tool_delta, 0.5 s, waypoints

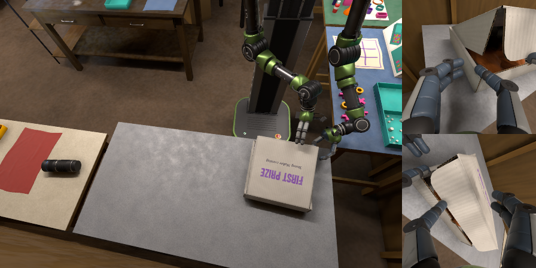R 385 984 469, -22 51 -83, -43 -82 -39, 82, tips 0 -50 146, 12 49 147, -12 48 147. L 482 1064 427, -60 30 -74, -78 -1 63, 20, tips 0 19 146, 12 -17 147, -12 -18 146. Base. Camera 1943, -8 88 47, 100 9 0

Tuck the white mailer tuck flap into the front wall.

R501502512505498500499t500502500i500500500m500500500 L494500502500499501498t500498500i500500500m500500500 B500500500
